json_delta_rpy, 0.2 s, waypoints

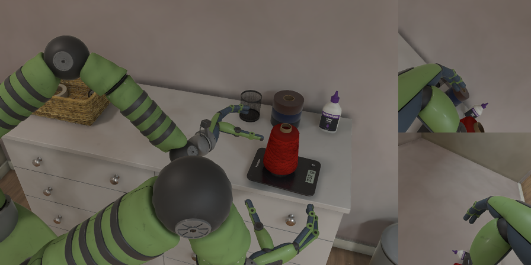R 548 -410 242, 79 59 17, 60 -80 -1, 118, tips 15 -28 141, 23 110 144, 6 110 144. L 765 -154 227, 84 -53 -13, -53 -85 0, 118, tips 15 28 141, 23 -110 144, 6 -110 144. Camera 4 -708 944, 54 56 -63, 71 -70 0

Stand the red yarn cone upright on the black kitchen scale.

{"right": {"position": {"x": 0.4, "y": 0.1, "z": -0.1}}, "left": {"position": {"x": -3.4, "y": 1.6, "z": 2.7}, "rotation": {"roll": 0.7, "pitch": 1.2, "yaw": 0.1}, "thumb": {"thumb_x": 0.1, "thumb_y": 0.8, "thumb_z": -0.4}, "index": {"index_x": 0.0, "index_y": -0.5, "index_z": -0.5}, "middle": {"middle_x": 0.1, "middle_y": -0.2, "middle_z": 0.0}}}
